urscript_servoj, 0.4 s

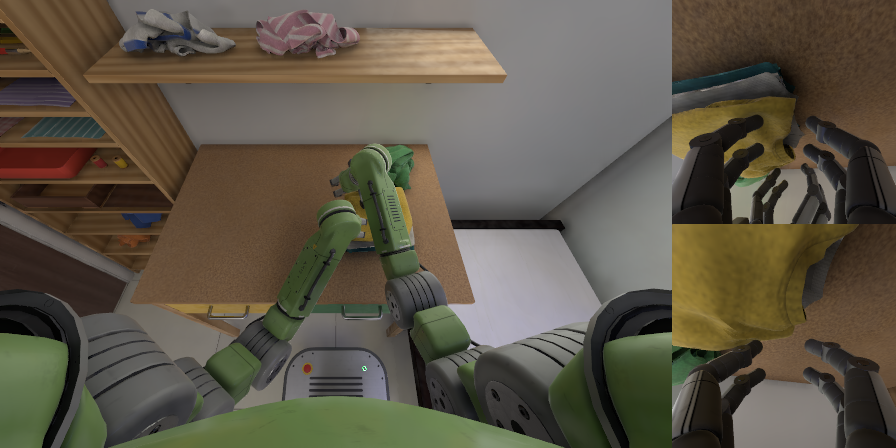R joints -15 2 50 62 33 -99 -64, 645 -38 897, 49 18 -85, -34 94 0, 46, tips 19 -31 147, 18 31 146, -18 30 146, -18 -31 147. L joints -35 -7 31 100 26 -116 -32, 499 -31 883, 51 -10 -85, 20 98 0, 47, tips 19 32 147, 18 -31 147, -18 -31 147, -18 31 147. Torso joints 679. Base. Head 0 57. Camera 103 0 1512, 54 0 -84, 0 -100 0
servoj([-0.2580, 0.0359, 0.8780, 1.0735, 0.5753, -1.7308, -1.1253]) # right
rq_move(162) # right
set_thumb([0.019, -0.031, 0.147]) # right
set_index([0.018, 0.031, 0.146]) # right
set_middle([-0.018, 0.030, 0.146]) # right
set_ring([-0.018, -0.031, 0.147]) # right
servoj([-0.6130, -0.1244, 0.5338, 1.7536, 0.4610, -2.0246, -0.5550]) # left
rq_move(161) # left
set_thumb([0.019, 0.032, 0.147]) # left
set_index([0.018, -0.031, 0.147]) # left
set_middle([-0.018, -0.031, 0.147]) # left
set_ring([-0.018, 0.031, 0.147]) # left
set_torso([0.679])
set_base([0.000, 0.000, 0.0000])
set_head([-0.0008, 0.9995])

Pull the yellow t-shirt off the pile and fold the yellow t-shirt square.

servoj([-0.2569, 0.0331, 0.8227, 1.0643, 0.5376, -1.6408, -1.1689]) # right
rq_move(161) # right
set_index([0.018, 0.031, 0.147]) # right
set_middle([-0.018, 0.031, 0.146]) # right
servoj([-0.6116, -0.1329, 0.4892, 1.7391, 0.4134, -1.9303, -0.5916]) # left
set_ring([-0.018, 0.032, 0.147]) # left
set_base([0.000, 0.000, -0.0002])
